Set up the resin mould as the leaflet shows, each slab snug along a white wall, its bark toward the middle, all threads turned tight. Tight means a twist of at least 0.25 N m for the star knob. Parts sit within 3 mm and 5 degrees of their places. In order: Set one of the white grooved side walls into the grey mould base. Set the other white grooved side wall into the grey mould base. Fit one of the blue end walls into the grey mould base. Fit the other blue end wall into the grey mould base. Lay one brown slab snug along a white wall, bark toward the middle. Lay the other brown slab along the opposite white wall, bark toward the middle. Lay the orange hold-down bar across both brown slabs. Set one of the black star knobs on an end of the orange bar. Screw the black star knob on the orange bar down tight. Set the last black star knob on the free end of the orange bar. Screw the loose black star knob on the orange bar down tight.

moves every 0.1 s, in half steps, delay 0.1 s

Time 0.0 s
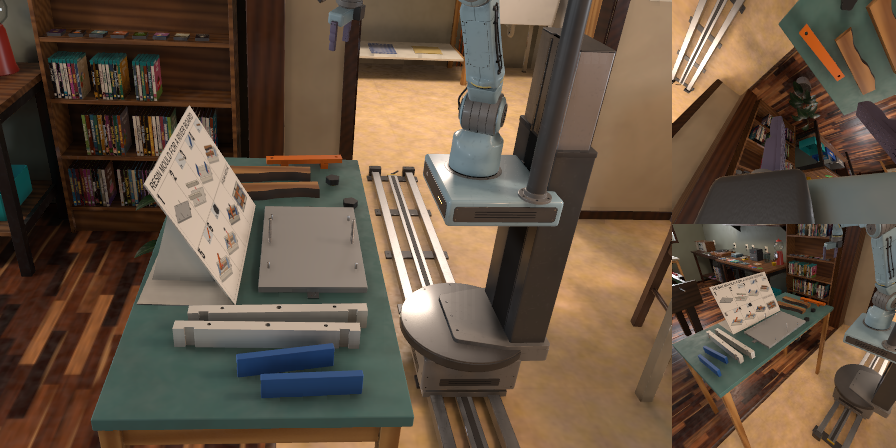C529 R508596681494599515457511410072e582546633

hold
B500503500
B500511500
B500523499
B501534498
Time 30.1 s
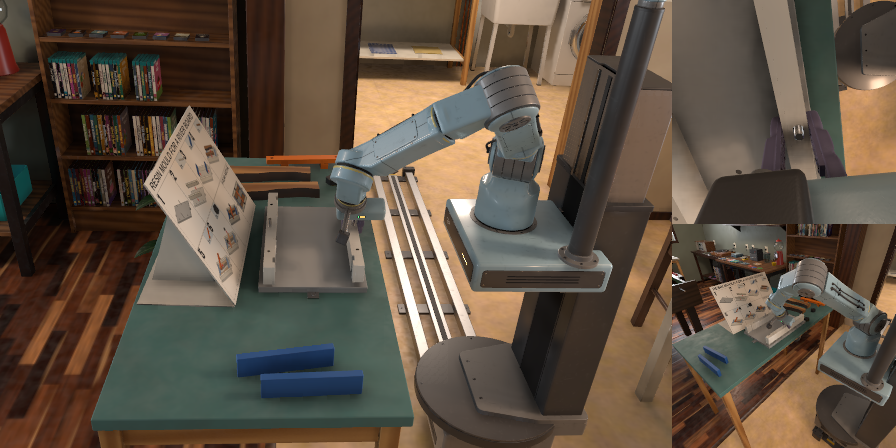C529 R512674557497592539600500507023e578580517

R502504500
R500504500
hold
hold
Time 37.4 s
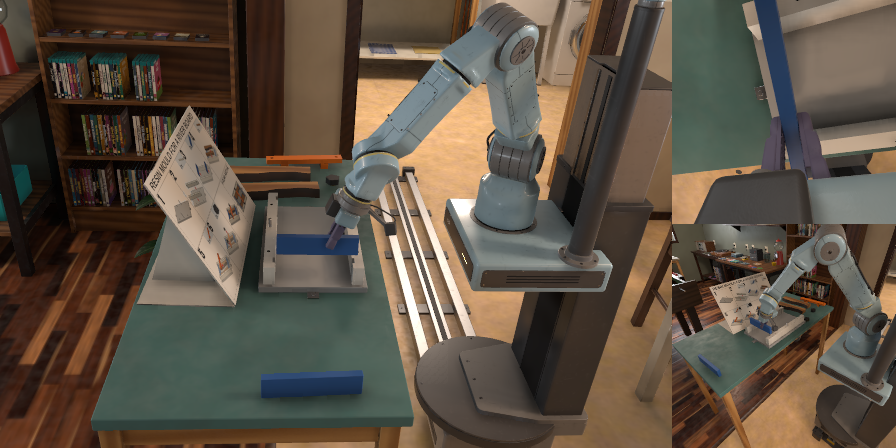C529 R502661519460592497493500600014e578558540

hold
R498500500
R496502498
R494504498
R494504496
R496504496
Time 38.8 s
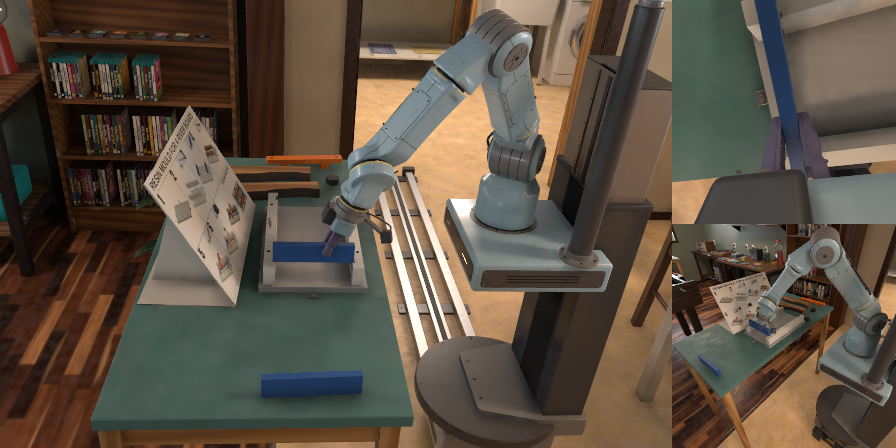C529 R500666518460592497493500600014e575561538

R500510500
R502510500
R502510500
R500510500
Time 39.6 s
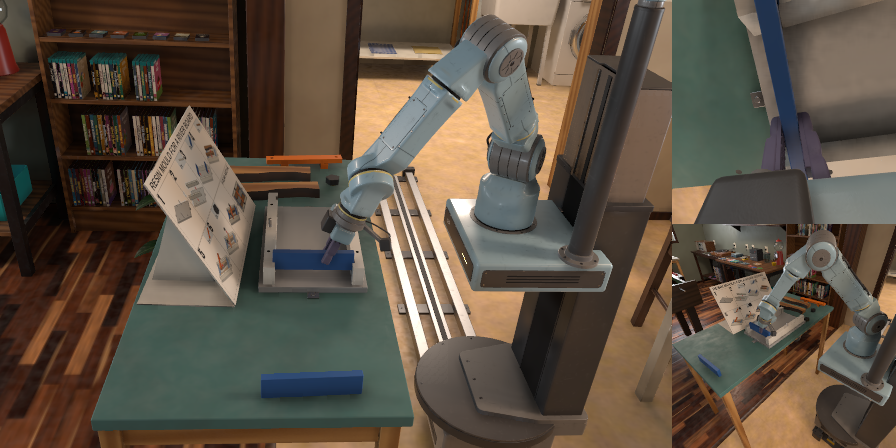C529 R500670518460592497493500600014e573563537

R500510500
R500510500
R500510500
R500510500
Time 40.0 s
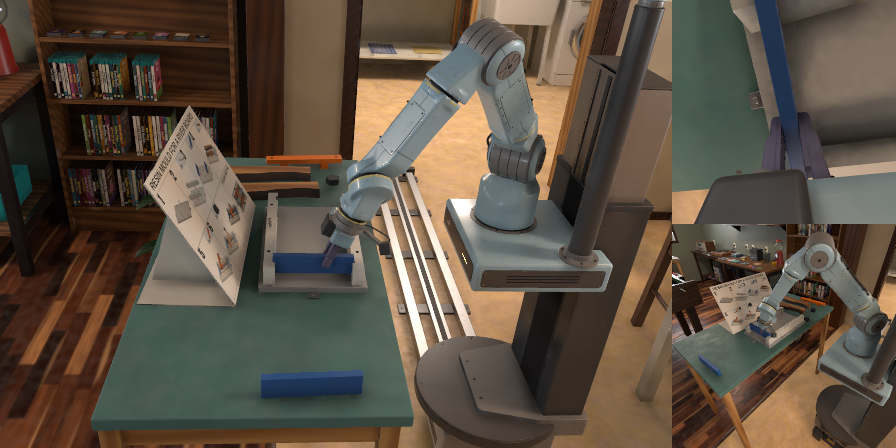C529 R500672518460592497493500600014e572564536

R500510500
R500508500
R500506500
R500504500
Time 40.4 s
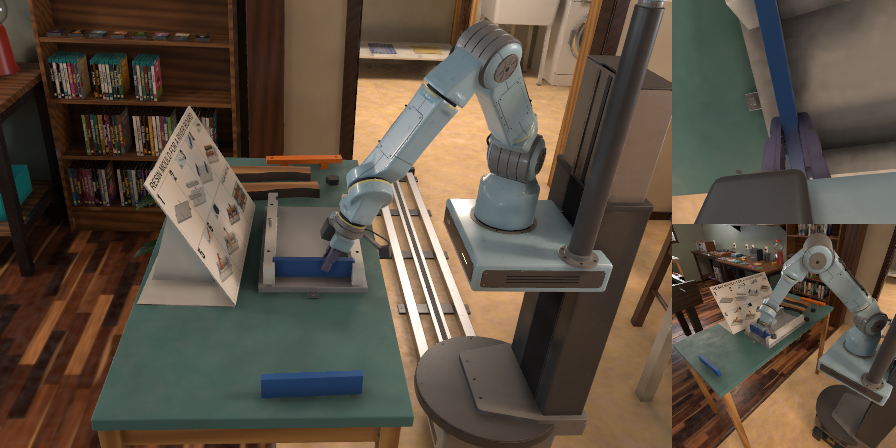C529 R500675518460592497493500600014e571566535

R500504500
R500504500
hold
hold
R500502500500500500514
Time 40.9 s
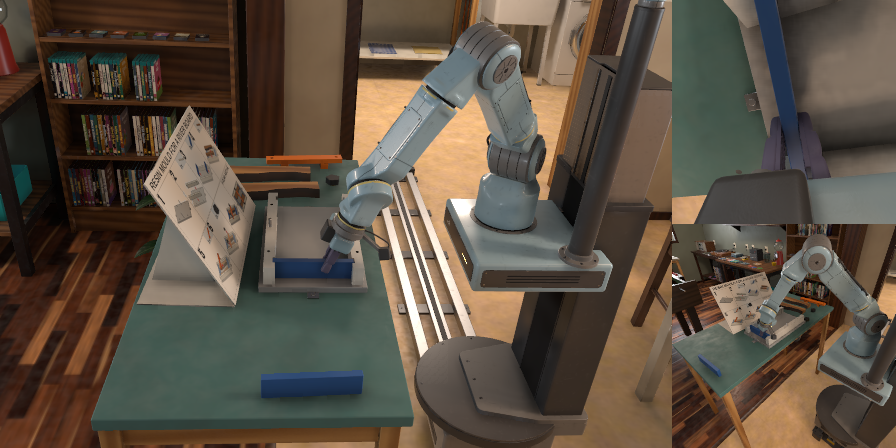C529 R500675518460592497493500600014e570566535

hold
hold
hold
hold
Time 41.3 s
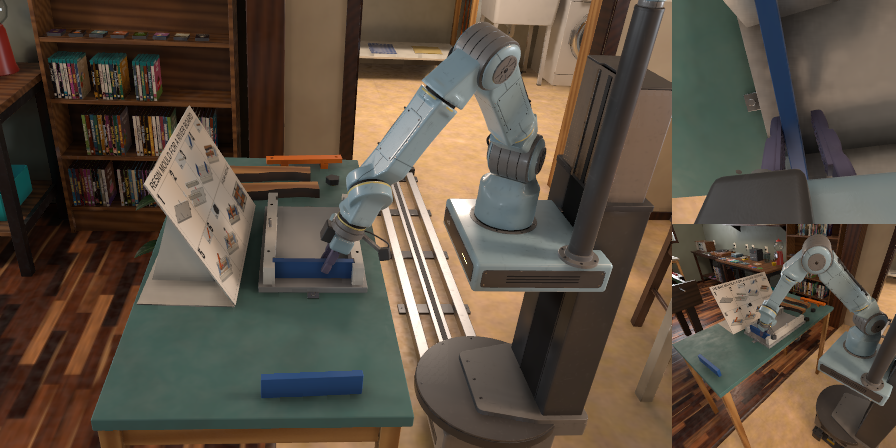C529 R500676518460592497493500600028e570566535

hold
R504490498
R512476494
R518462492500498500505
R520454492
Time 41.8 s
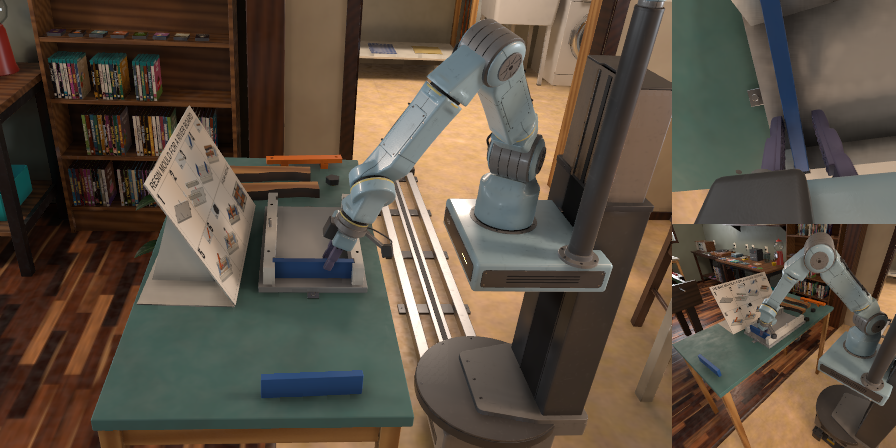C529 R502672518460592497493500600029e572565535

R518460484502500500506
R514474470
R510492446
R508502424500498500500
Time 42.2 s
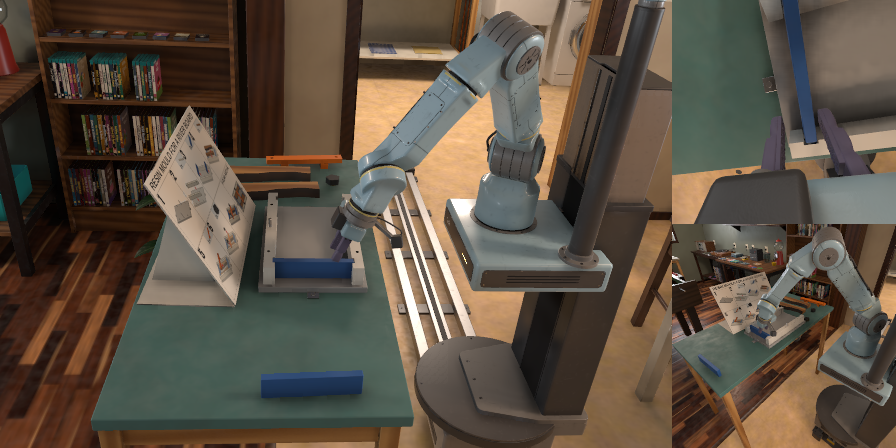C529 R505665513460592497493500600035e580561535

R506508402
R506510390
R508510382500498500503
R508510382
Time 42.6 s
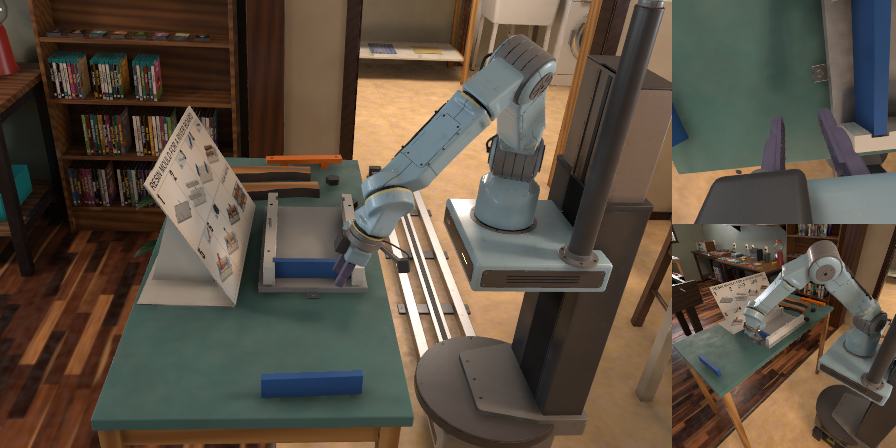C529 R507666494460592497492500600035e584569524

R508510380500498500505
R510510380
R508510380500498500500
R508510380
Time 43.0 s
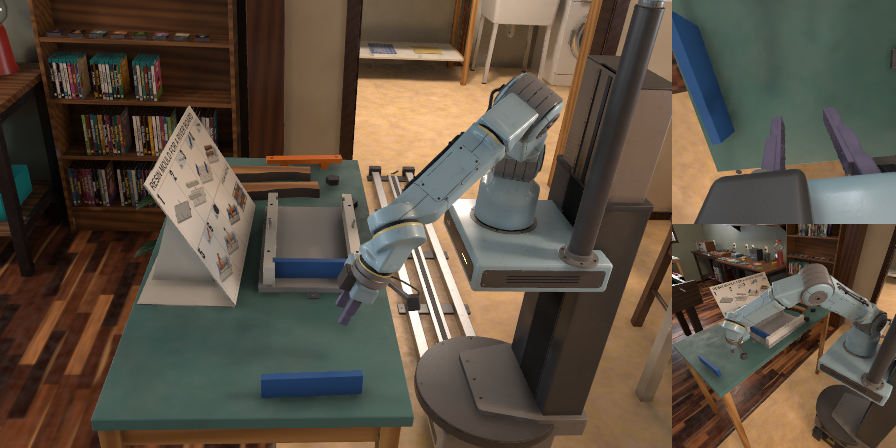C529 R509668468460592497491499600040e586582512

R506510386498498500504
R506508400498496502500
R504506420
R502504442
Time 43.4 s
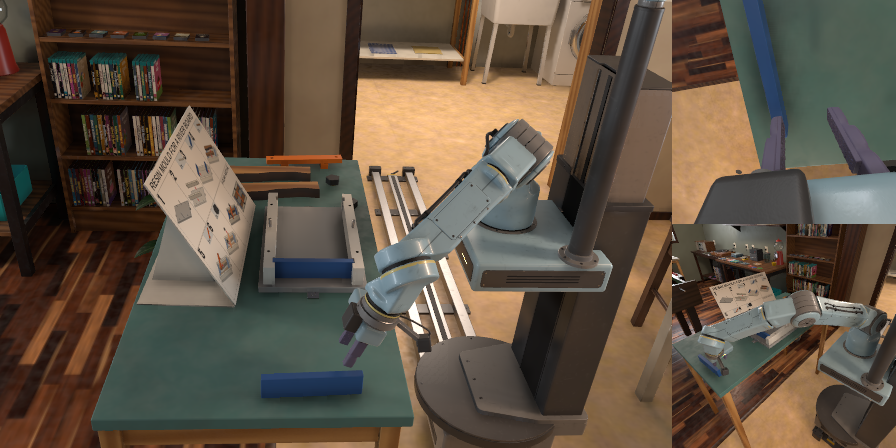C529 R511670442460592496489499599044e583600504

R500502466
R498500486
hold
hold
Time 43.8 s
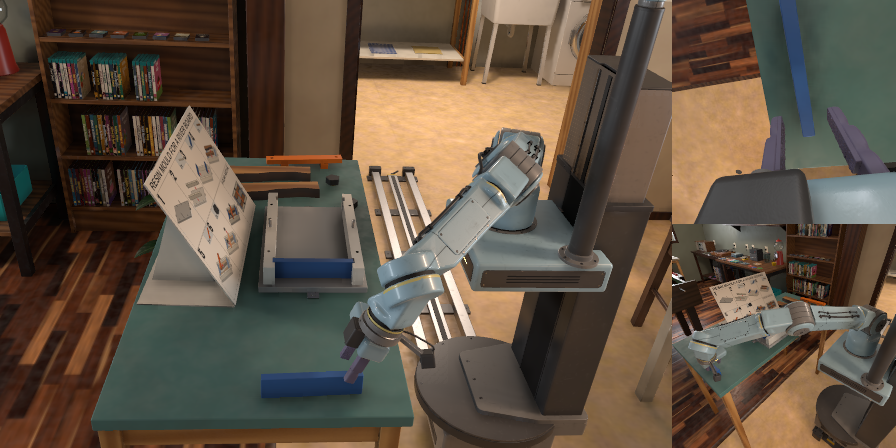C529 R511671435460591496489499599044e580610501

hold
hold
R486504504500500500495
R474508506500502500488
R468520508
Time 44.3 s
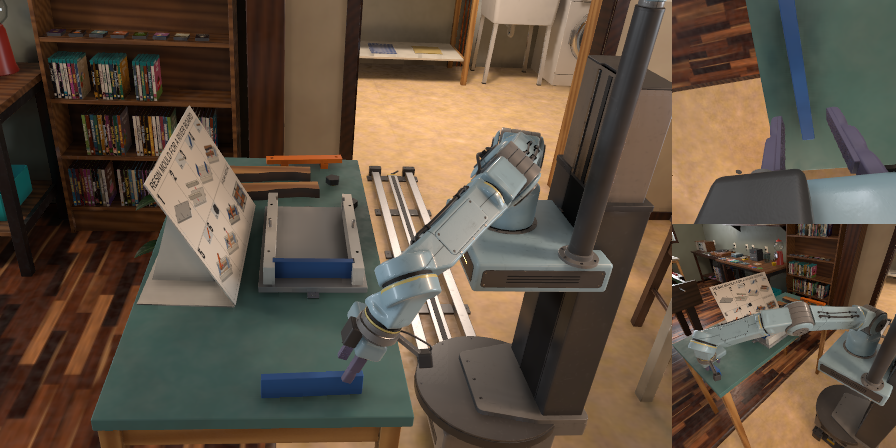C529 R510671436460591496488500599043e579610502

R472526506498500500494
R478532504
R484528504500500500492
R492518504
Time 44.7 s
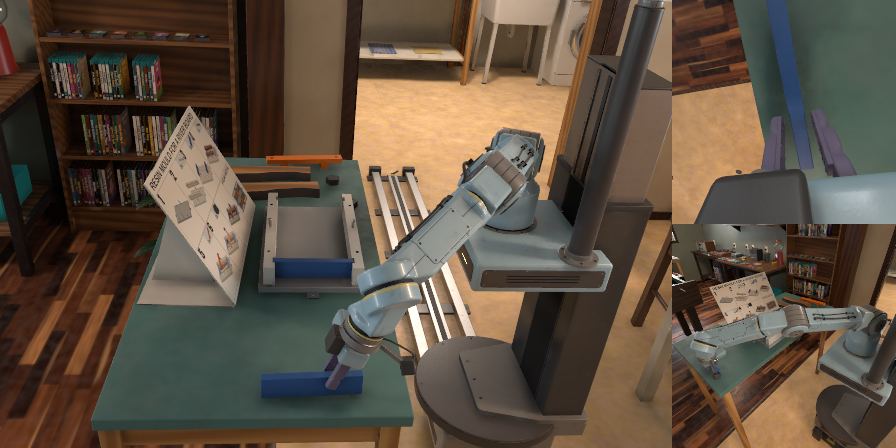C529 R504677437460591495489500599026e574615502

R498506506500500500485
hold
R500498502
hold
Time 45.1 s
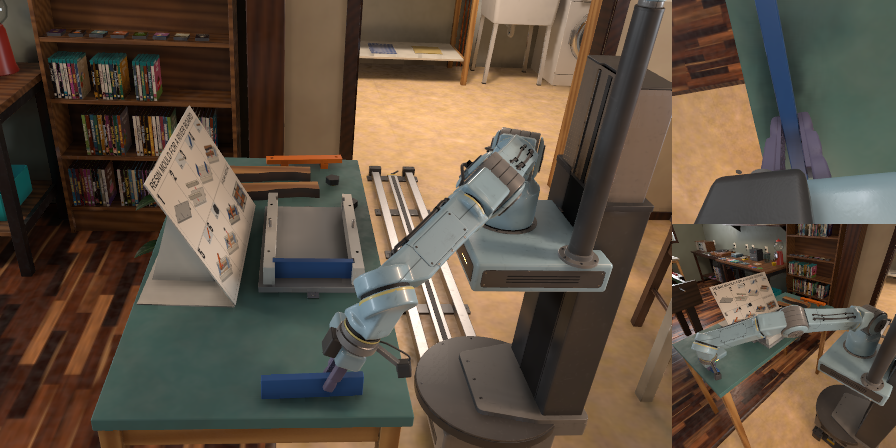C529 R503679438460591496489500599015e574616502

R500500502
hold
hold
R500478500
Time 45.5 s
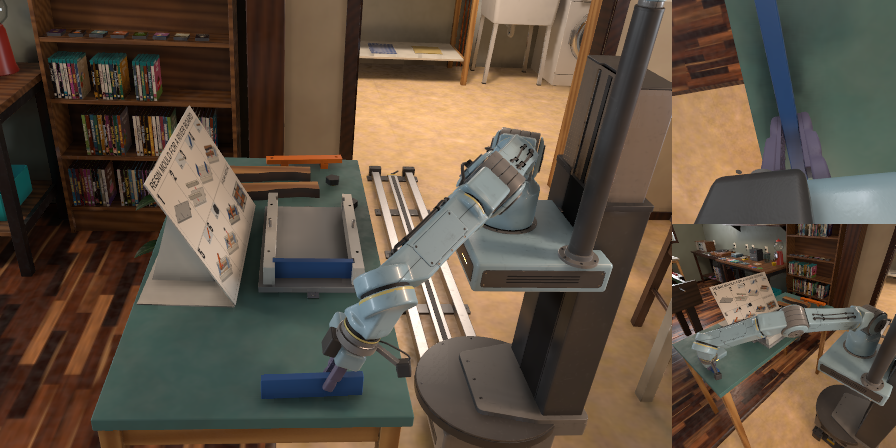C529 R503679438460591496489500599014e574615502

R500458502
R500438514
R500430530
R500436554
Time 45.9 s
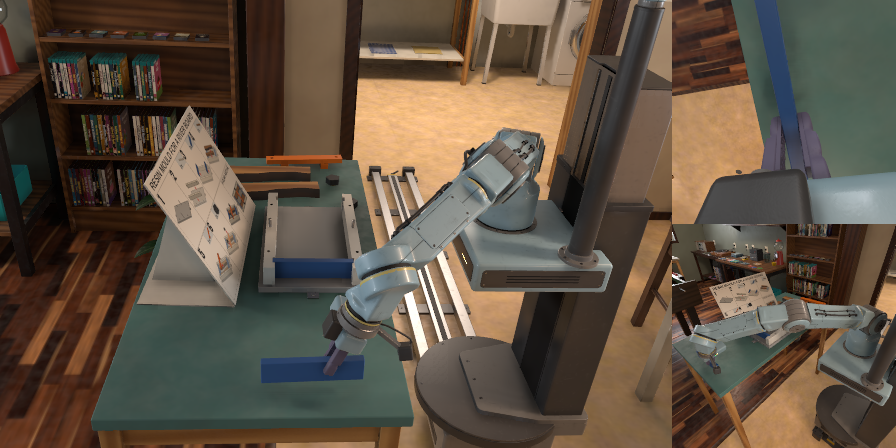C529 R503671439460591496489500599014e575610503

R500452576
R500466594
R502472604
R500474614502502500500
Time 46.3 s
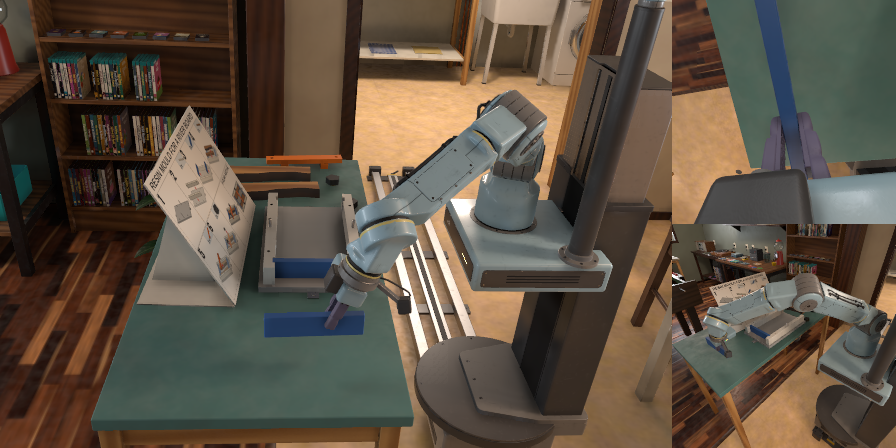C529 R503659458460591495489500599014e580590510

R500474620
R498474624
R500472626500502500500
R500476626
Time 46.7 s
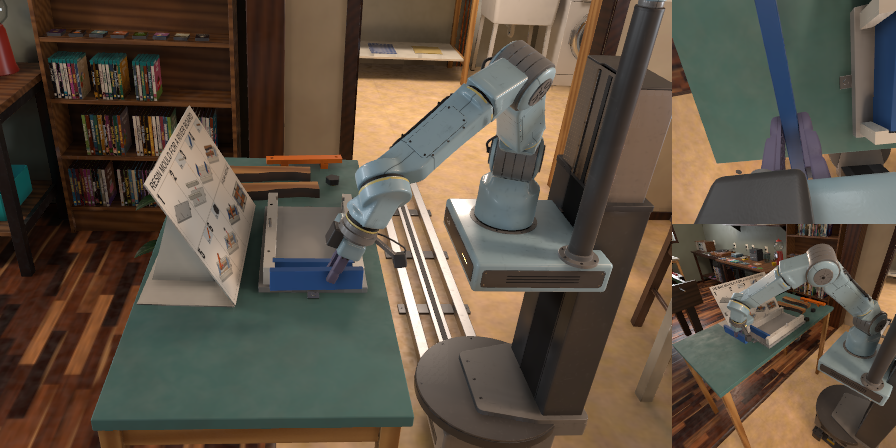C529 R502654484460591496490500599014e583571523

R500482626
R498488626
R498492626e498458564
R500498626502502500500e494462564
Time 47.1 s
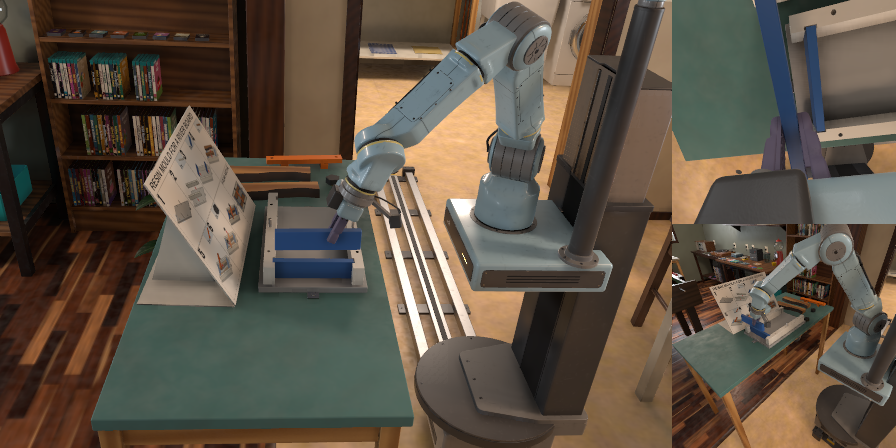C529 R502650511460591496490500600014e583557538

R500504626e488466568
R500510624500502500500e480472568
R500516626e476478570
R500518624
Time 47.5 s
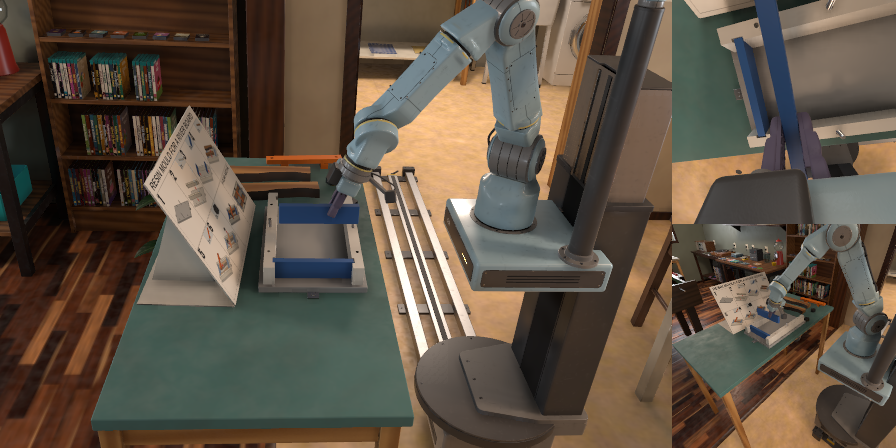C529 R502652538460591497492500600014e581550553

R498520622
R498520614e472490566
R500520606e474496560
R500516598500502500500e476496562
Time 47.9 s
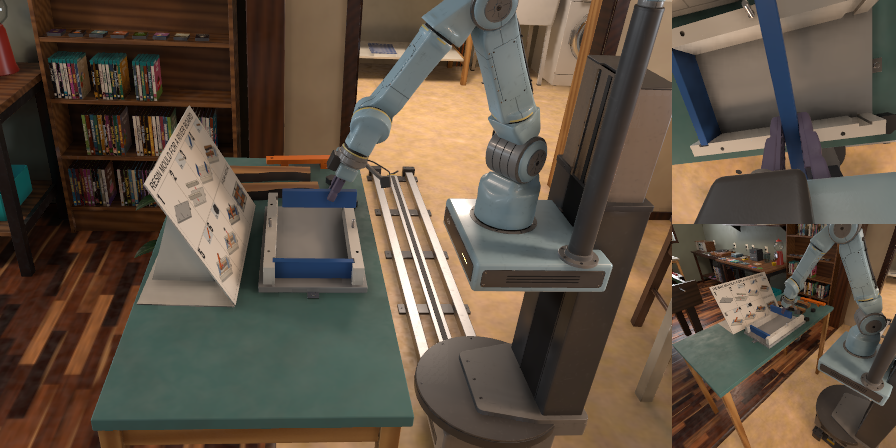C529 R502656564460591497492500600014e574547569

R500516594e476498566
R500516588e478500566
R500512572
R500508552
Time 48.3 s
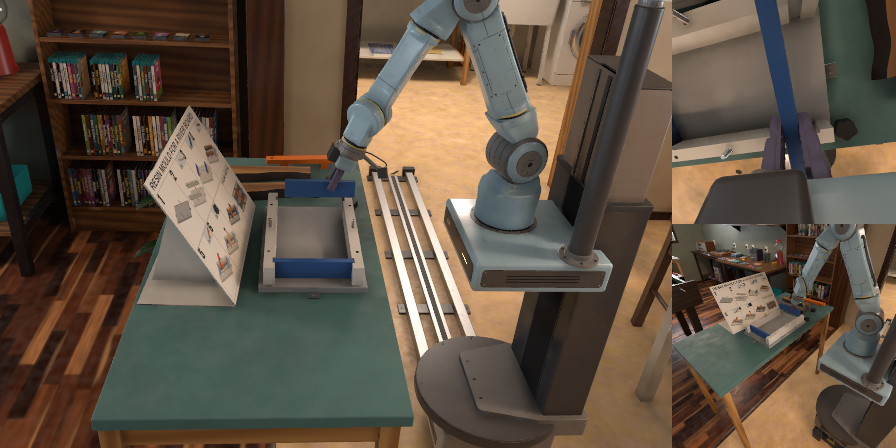C529 R502660584460592497493500600014e569546583

R500504528
R500502510
hold
hold
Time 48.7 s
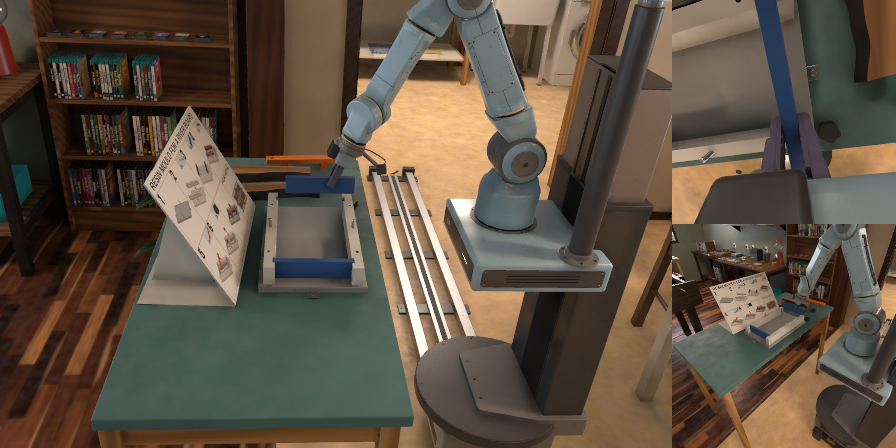C529 R502661589460592497493500600014e568546590

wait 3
R498500500
R494500498
R492502498
R492502498
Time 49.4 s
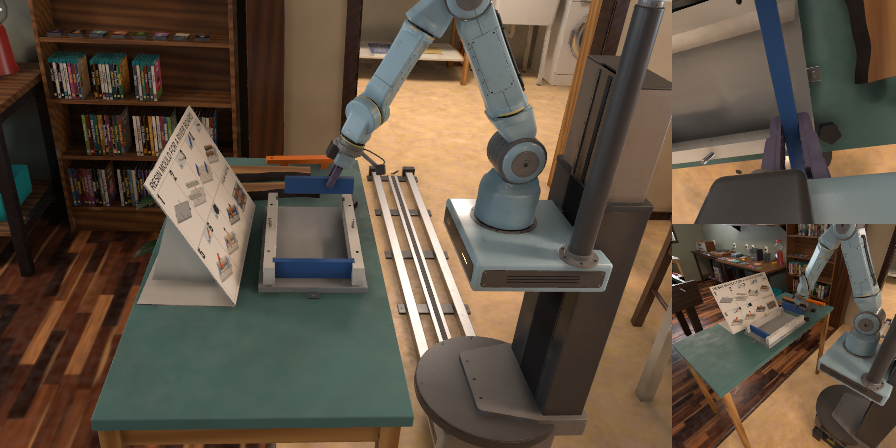C529 R501661589460592497493500600014e567547589

R492502498500502500500
R490502498
R490504498
R490504500
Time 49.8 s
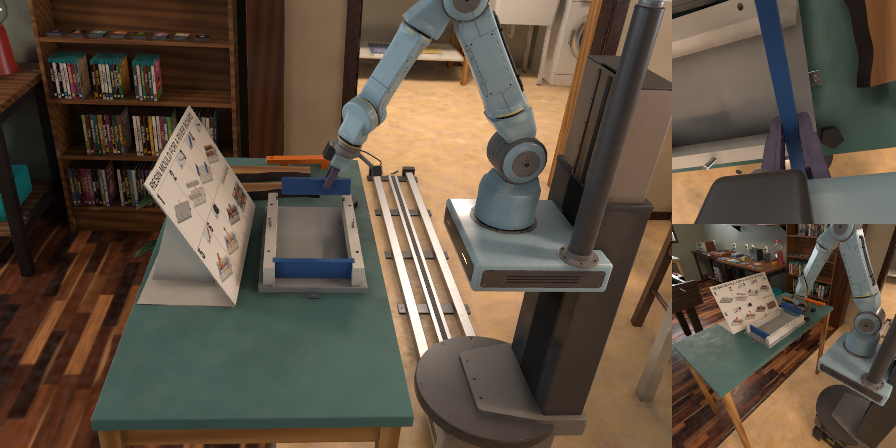C529 R499662588460592498494500600014e566548588

R492502498
R492502498
R490502498
R490502498
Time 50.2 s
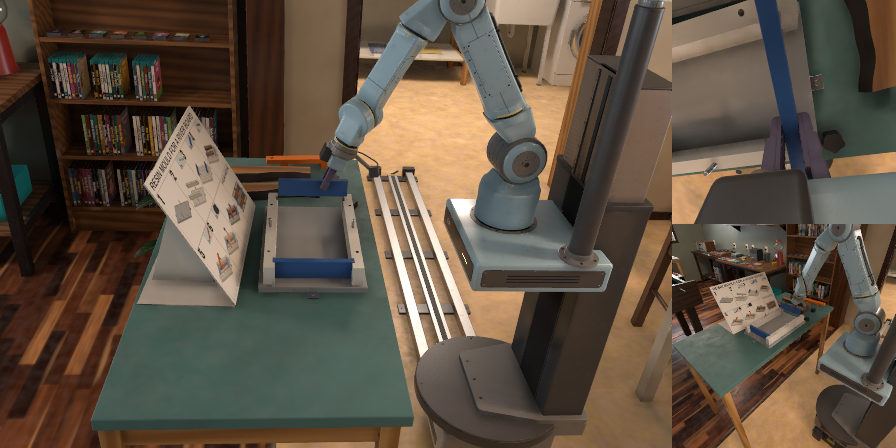C529 R497663588460592498494500600014e564549588

R492502498
R498506500
R500510500
R500510500
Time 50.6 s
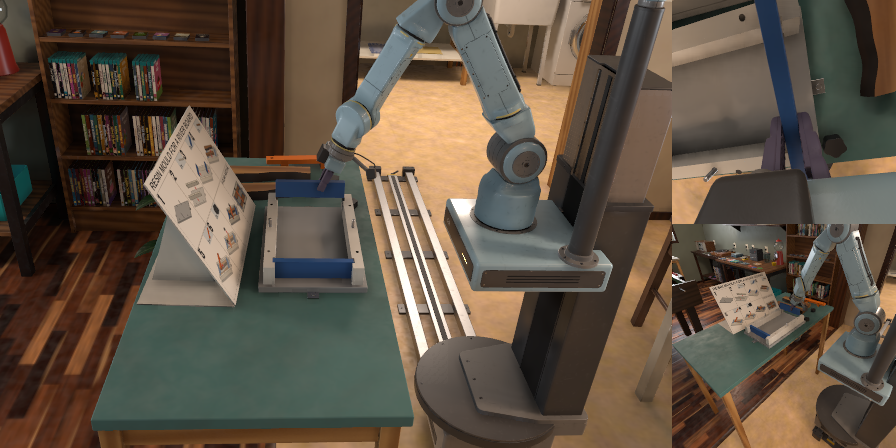C529 R496664588460592498494500600014e562549587

R500510500
R500510500
R500510500
R500510500
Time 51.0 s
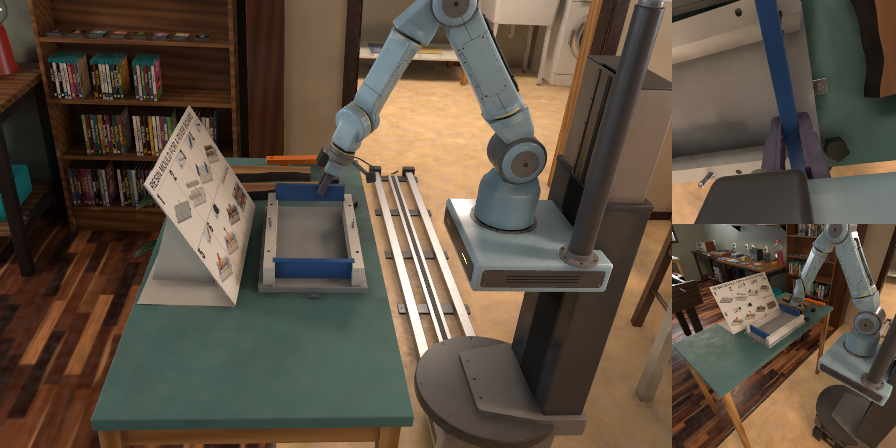C529 R496666588460592498493499600014e560551589

R502510500
R500510500
R500510500
R500510500
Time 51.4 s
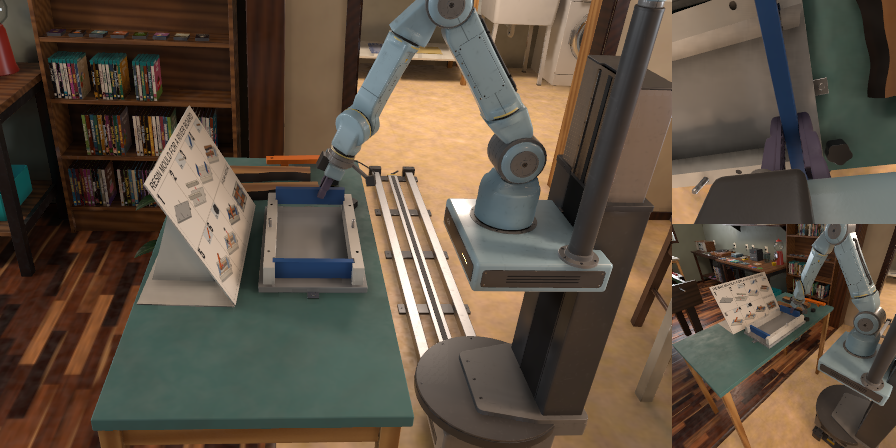C529 R496668588460592498494499600014e558552590

R500510500
R500510500
R500510500
R500508500
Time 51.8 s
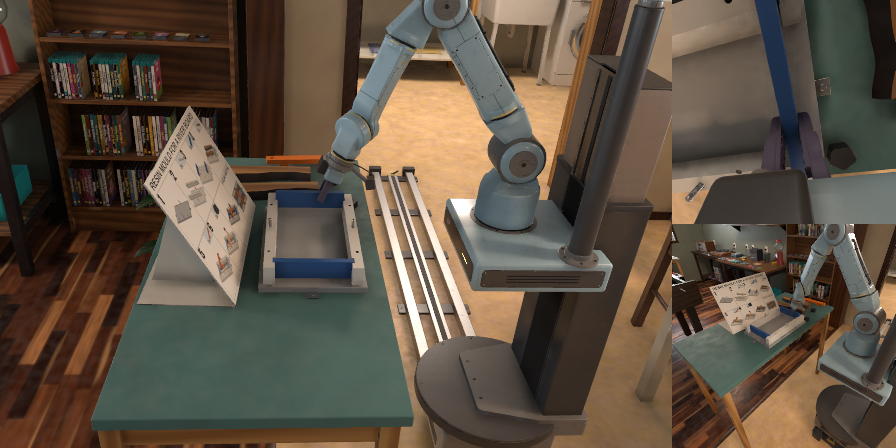C529 R496671588460592498493500600014e556553591

R500508500
R500510500
R500510500
R500510500
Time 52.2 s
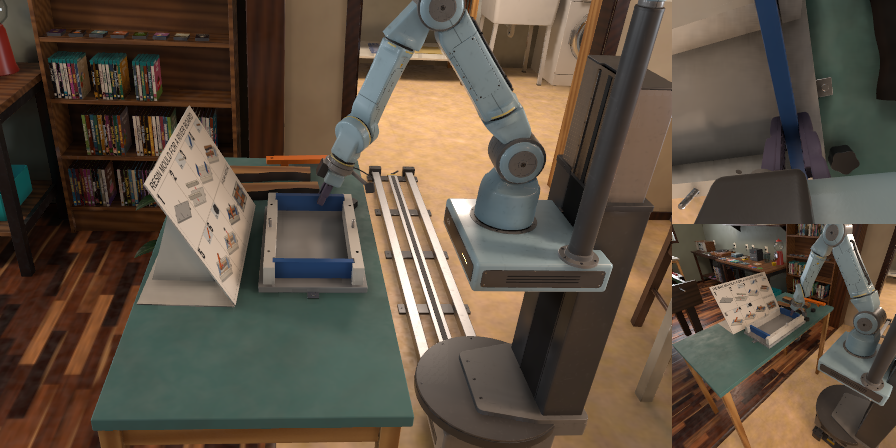C529 R496673588460592498493500600014e555554593

R500510500
R500508500
R500504500
R500504500
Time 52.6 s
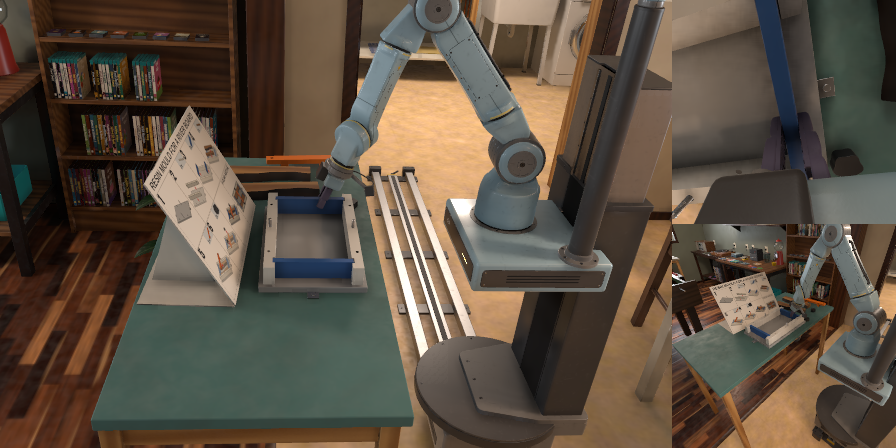C529 R496675588460592498494500600014e553555594

hold
hold
hold
R500500500500500500514
hold
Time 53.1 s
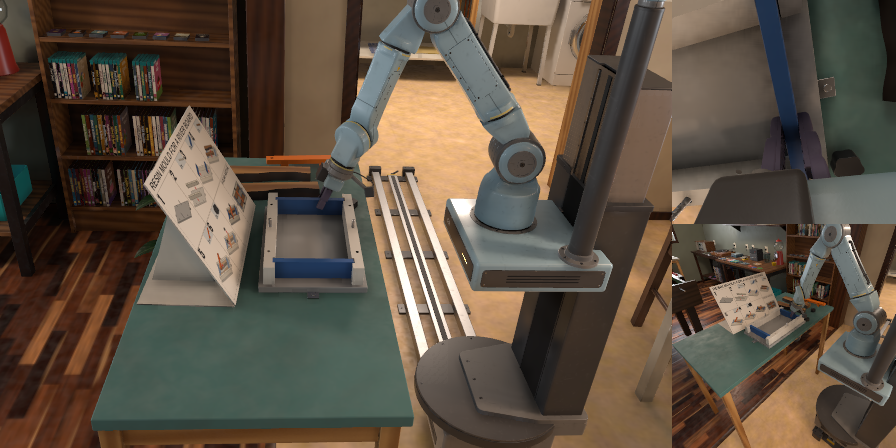C529 R496675588460592498494499600014e552556594

hold
hold
R504496500
R510482494
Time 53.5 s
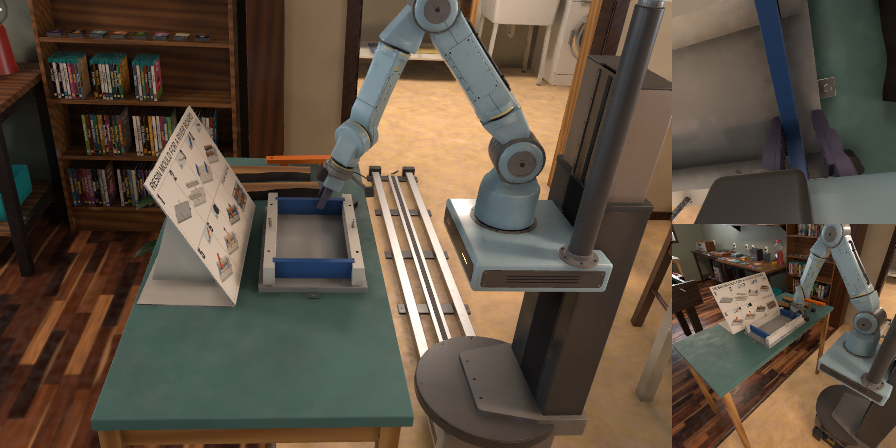C529 R496675588460592498494500600029e552556594

R514468492500500500505
R518458496
R514458506500500498508
R500470514
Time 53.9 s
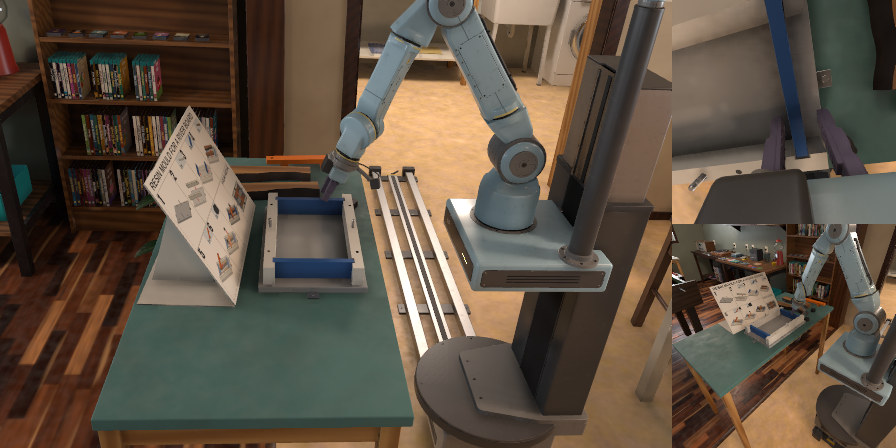C529 R498669587460592498494500600034e559551591

R482486526500498498507
R464498542500496498500
R452510556500494496514
R440524568500492496500
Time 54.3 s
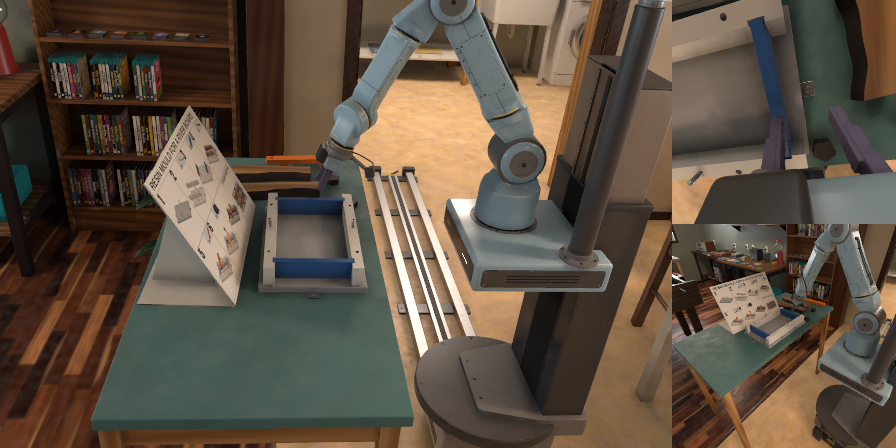C529 R494665594462592497491500600047e560550592

R434532574500492496516
R440534568500494496500
R452532554500494498507
R466526538500496498500
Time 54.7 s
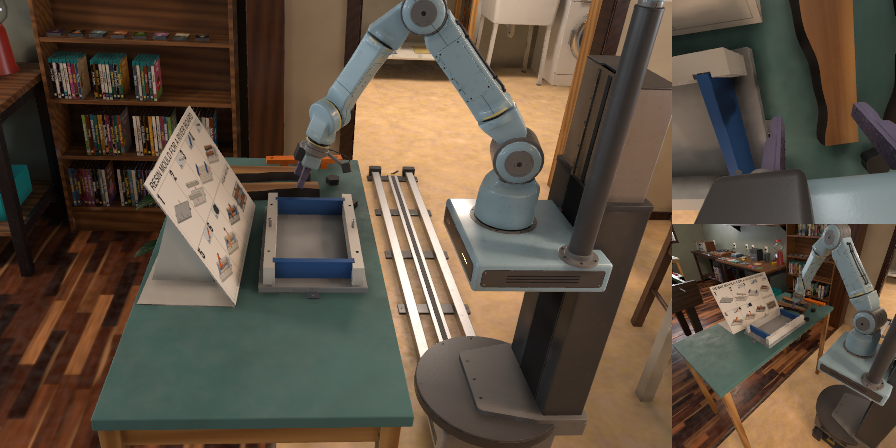C529 R482671607465594495486500599068e549559602

R478516524
R490506510
hold
hold
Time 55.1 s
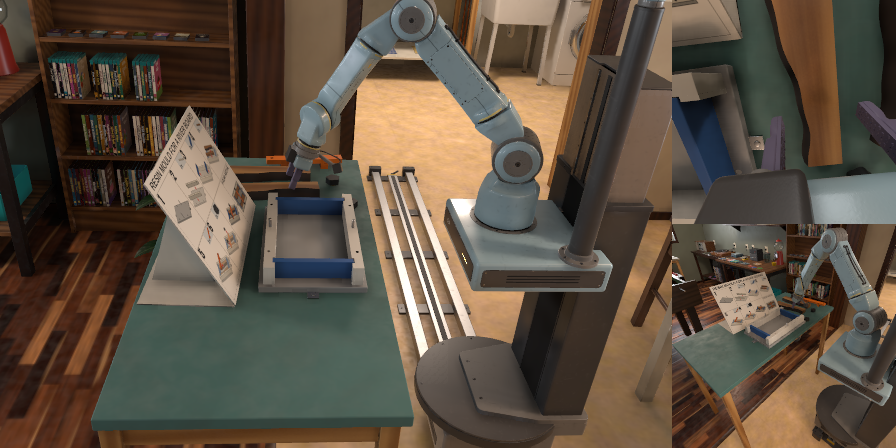C529 R477675613466594495485500599072e544564607

hold
hold
R492514506500500500490
R486528510500500500485
R484538510
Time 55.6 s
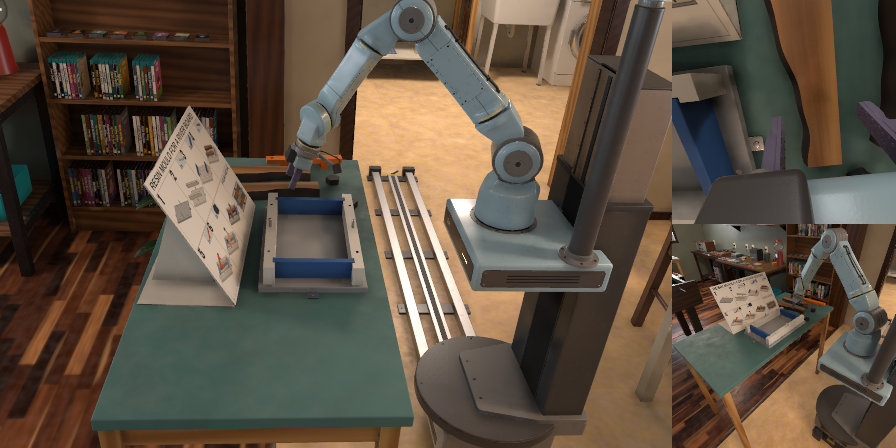C529 R476676614466594495485500599072e543564607

R486536504500500500485
R490522506
R496508506500500500481
hold
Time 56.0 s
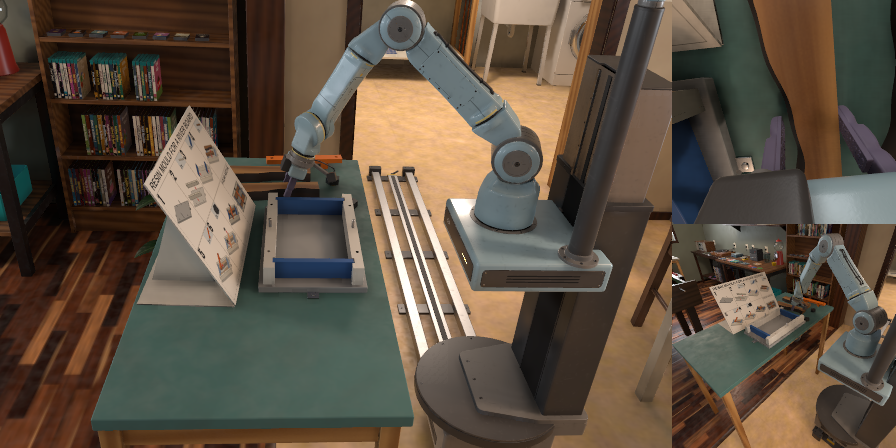C529 R473683615466594495485500599049e539570609

R500500502
hold
hold
hold
